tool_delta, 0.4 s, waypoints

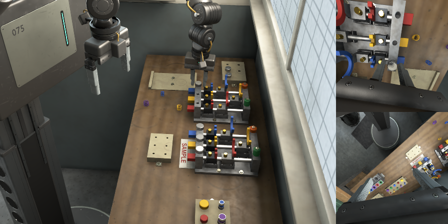R -143 559 824, 0 100 0, 53 0 85, 110. L 121 882 1267, 0 100 1, -98 0 20, 35. Base. Camera 964, 0 63 78, 100 0 0

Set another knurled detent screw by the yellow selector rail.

R500500500 L491495474500500486500 B500500500
